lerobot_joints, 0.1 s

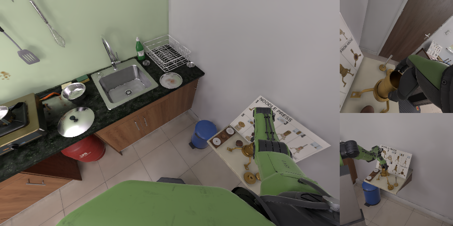R joints 32 28 37 -105 142, 389 -485 183, -4 -2 -100, -96 -26 5, 59, tips 14 10 124, 24 83 125, 6 84 125, -10 42 56. Torso joints 937. Base. Camera 120 5 918, 53 4 -84, 7 -100 0
{"j1.pos": 32.1, "j2.pos": 27.5, "j3.pos": 36.7, "j4.pos": -105.0, "j5.pos": 142.5, "grip.pos": 62, "thumb_x.pos": 14.1, "thumb_y.pos": 9.5, "thumb_z.pos": 123.9, "index_x.pos": 24.2, "index_y.pos": 83.4, "index_z.pos": 125.4, "middle_x.pos": 6.2, "middle_y.pos": 83.7, "middle_z.pos": 125.3, "ring_x.pos": -9.8, "ring_y.pos": 41.8, "ring_z.pos": 56.4, "t1.pos": 936.5, "forward.pos": 0.0, "left.pos": 0.0, "turn_left.pos": 0.0}

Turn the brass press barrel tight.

{"j1.pos": 21.7, "j2.pos": 28.6, "j3.pos": 54.6, "j4.pos": -105.2, "j5.pos": 131.3, "grip.pos": 65, "thumb_x.pos": 14.0, "thumb_y.pos": 7.8, "thumb_z.pos": 123.9, "index_x.pos": 24.0, "index_y.pos": 84.7, "index_z.pos": 125.4, "middle_x.pos": 6.2, "middle_y.pos": 85.0, "middle_z.pos": 124.9, "ring_x.pos": -9.9, "ring_y.pos": 41.3, "ring_z.pos": 58.4, "t1.pos": 936.5, "forward.pos": 0.0, "left.pos": 0.0, "turn_left.pos": 0.0}
